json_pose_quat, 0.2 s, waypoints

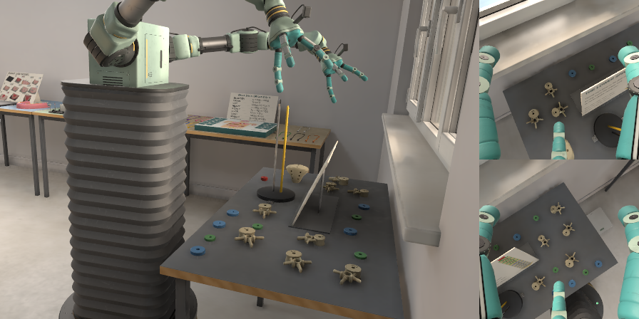R 619 -279 492, 44 -36 -82, -87 -40 -29, 142, tips 0 -82 147, 71 41 147, -71 41 147. L 778 280 434, 61 -43 -67, -23 -90 37, 142, tips 0 82 147, 71 -41 147, -71 -41 147. Base. Camera 675 -1338 523, -18 95 -25, 98 20 5
{"right": {"position": [0.619, -0.279, 0.492], "rotation": [0.025, 0.783, -0.545, 0.299], "gripper": 0.142, "thumb": [0.000, -0.082, 0.147], "index": [0.071, 0.041, 0.147], "middle": [-0.071, 0.041, 0.147]}, "left": {"position": [0.778, 0.280, 0.434], "rotation": [0.218, 0.912, -0.043, 0.344], "gripper": 0.142, "thumb": [0.000, 0.082, 0.147], "index": [0.071, -0.041, 0.147], "middle": [-0.071, -0.041, 0.147]}, "base": [0.000, 0.000, 0.000]}

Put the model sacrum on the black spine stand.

{"right": {"position": [0.620, -0.283, 0.492]}, "left": {"position": [0.779, 0.276, 0.435]}, "base": [-0.008, 0.028, -0.016]}
